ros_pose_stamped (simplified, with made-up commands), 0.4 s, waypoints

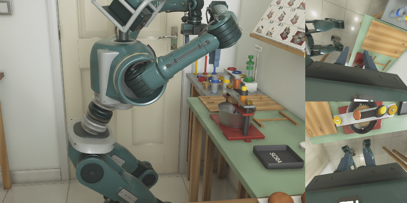R 386 -52 269, 0 1 -100, -4 -100 -1, 40. L 381 178 276, 0 0 -100, 100 -3 0, 44. Base. Camera -192 -1329 579, 23 91 -33, 97 -24 1
right_pose: {position: {x: 0.3864, y: -0.0518, z: 0.2691}, orientation: {x: -1.000, y: 0.020, z: 0.002, w: 0.004}}
right_gripper: {position: 0.0396}
left_pose: {position: {x: 0.3808, y: 0.1782, z: 0.2759}, orientation: {x: 0.718, y: 0.696, z: -0.002, w: 0.001}}
left_gripper: {position: 0.0438}
base: {forward: 0.0000, left: 0.0000, turn_left: 0.000}

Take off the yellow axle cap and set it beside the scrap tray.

right_pose: {position: {x: 0.3860, y: -0.0520, z: 0.2693}, orientation: {x: -1.000, y: 0.020, z: 0.001, w: 0.004}}
left_pose: {position: {x: 0.3804, y: 0.1779, z: 0.2762}, orientation: {x: 0.718, y: 0.696, z: -0.002, w: 0.001}}
base: {forward: 0.0421, left: -0.0468, turn_left: -0.062}
